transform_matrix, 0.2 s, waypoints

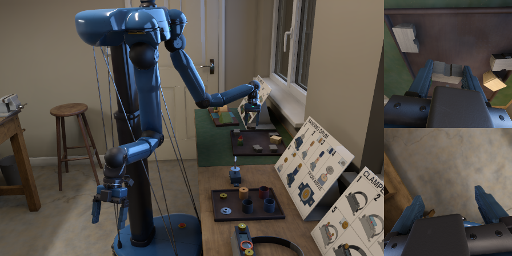R 60 -612 81, -4 -42 -91, -100 9 0, 94. L 479 396 88, -1 -23 -97, 100 -2 -1, 53. Base. Camera 572 -1386 765, -24 90 -37, 97 24 -3
right matrix: -0.081 -0.996 -0.039 0.060 -0.902 0.090 -0.422 -0.612 0.424 0.001 -0.906 0.081; gripper: 0.094
left matrix: 0.015 1.000 -0.011 0.479 0.972 -0.017 -0.232 0.396 -0.233 -0.007 -0.973 0.088; gripper: 0.053
base: 0.000 0.000 0.000

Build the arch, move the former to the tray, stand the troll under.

left matrix: -0.039 0.999 -0.019 0.457 0.996 0.037 -0.087 0.428 -0.086 -0.023 -0.996 0.097; gripper: 0.044
